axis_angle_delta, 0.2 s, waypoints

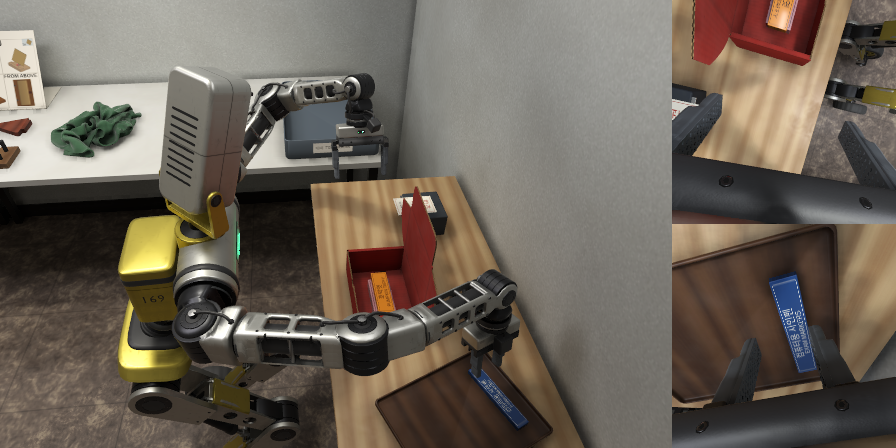R 616 -268 82, 6 -19 -98, 94 33 -1, 46. L 421 205 267, 0 -34 -94, -100 -1 0, 110. Base. Camera 207 -773 993, 11 73 -67, 99 -15 1

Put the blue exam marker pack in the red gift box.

right position: 0.9 0.4 -2.0; rotation: -0.11 -0.48 0.87 1.0
left position: 0.0 0.0 0.0
base: 0.0 0.0 0.0
